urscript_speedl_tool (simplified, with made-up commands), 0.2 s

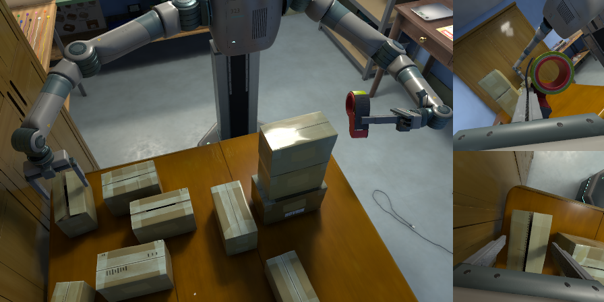R -610 950 639, 1 100 0, 93 -1 38, 122. L 447 833 820, -100 1 -1, 0 52 85, 3. Base. Camera 1085, -3 77 64, 100 4 0

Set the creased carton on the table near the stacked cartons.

right: speedl(in_tool([0.003, 0.001, 0.062, 0.00, 0.00, 0.00]), a=5)
right: rq_move(13)
left: speedl(in_tool([0.000, 0.000, 0.000, 0.00, 0.00, 0.00]), a=5)
left: rq_move(255)
set_base([0.000, 0.000, 0.00])
